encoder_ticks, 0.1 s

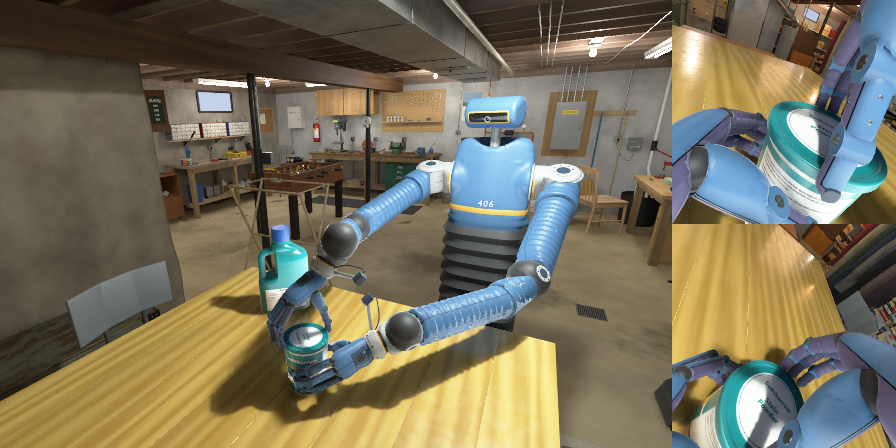R joints 72 20 -50 58 24 -87 55, 1001 -261 1104, 1 -2 -100, 84 -54 2, 104, tips 15 -18 141, 22 101 143, 6 102 142, -10 98 137. L joints 63 -5 -48 40 73 -28 38, 996 -254 1033, 3 -90 -44, -100 -3 0, 94, tips 15 10 144, 23 -99 143, 6 -98 142, -10 -96 138. Torso joints 474. Camera 1552 155 1589, -82 -48 -30, -50 87 -3
2869,2273,1475,2707,2327,1055,2674,104,15,-18,141,22,101,143,6,102,142,-10,98,137,2770,1996,1499,2498,2882,1725,2483,94,15,10,144,23,-99,143,6,-98,142,-10,-96,138,474

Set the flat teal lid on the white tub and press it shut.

2862,2273,1473,2709,2323,1060,2677,90,16,8,146,22,84,143,6,92,142,-10,97,137,2770,1995,1501,2493,2887,1722,2479,79,15,-2,147,22,-91,143,6,-95,142,-10,-92,138,474
